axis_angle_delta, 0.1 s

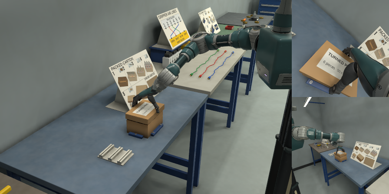R 599 -213 114, 1 0 -100, 88 -48 1, 96, tips 15 -23 117, 21 119 117, 4 118 119, -12 118 115, -28 109 99. Base. Camera 635 1235 878, -2 -90 -43, -100 2 0

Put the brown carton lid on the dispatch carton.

position: 0.1 -0.2 -0.7; rotation: -0.66 0.10 0.74 0.7; thumb: -0.3 0.4 0.1; index: 0.0 -0.7 0.3; middle: 0.0 -0.9 0.2; ring: 0.0 -0.4 0.2; little: 0.0 0.0 0.0
base: 0.0 0.0 0.0
